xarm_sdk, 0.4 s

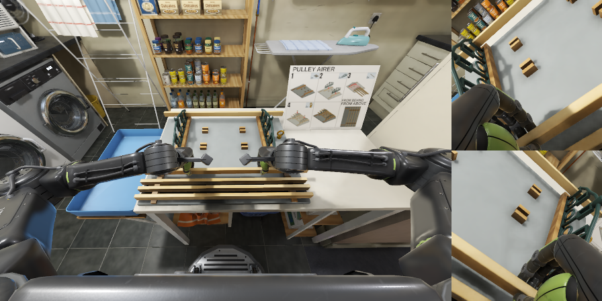R 410 -136 68, -3 -1 -100, 100 2 -3, 9, tips 15 35 124, 21 59 125, 4 59 126, -12 58 122, -28 56 109. L 407 135 67, -3 0 -100, -100 -1 3, 9, tips 15 -35 124, 21 -58 125, 4 -59 125, -12 -59 122, -28 -56 109. Base. Head 0 50. Camera 100 0 546, 64 0 -77, 0 -100 0
right.set_servo_cartesian([409.6, -135.6, 68.0, -178.1, 0.5, 91.2])
right.set_gripper_position(76)
right.move_thumb(15.1, 35.2, 124.0)
right.move_index(21.1, 58.7, 125.1)
right.move_middle(4.1, 58.9, 125.6)
right.move_ring(-12.2, 58.4, 122.2)
right.move_little(-28.0, 55.6, 108.9)
left.set_servo_cartesian([407.2, 134.9, 67.1, 178.3, -0.1, -89.4])
left.set_gripper_position(78)
left.move_thumb(15.0, -35.0, 124.0)
left.move_index(21.0, -58.4, 125.2)
left.move_middle(4.4, -59.1, 125.3)
left.move_ring(-12.3, -58.7, 122.1)
left.move_little(-27.6, -55.7, 109.4)
base.move(0.0, 0.0, 0.0)
head.move(0.0, 49.9)

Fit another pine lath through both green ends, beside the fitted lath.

right.set_servo_cartesian([415.4, -208.9, 124.0, -179.0, 4.2, 90.9])
right.set_gripper_position(0)
right.move_thumb(15.9, 47.8, 119.5)
right.move_index(20.7, 52.7, 123.1)
right.move_middle(4.2, 55.2, 124.2)
right.move_ring(-11.9, 54.7, 121.4)
right.move_little(-27.9, 56.0, 108.7)
left.set_servo_cartesian([412.3, 61.5, 107.1, 178.9, -3.9, -89.2])
left.set_gripper_position(0)
left.move_thumb(15.9, -47.5, 119.7)
left.move_index(20.2, -53.0, 123.5)
left.move_middle(3.6, -56.5, 123.9)
left.move_ring(-12.1, -55.9, 121.1)
left.move_little(-27.4, -56.0, 109.3)
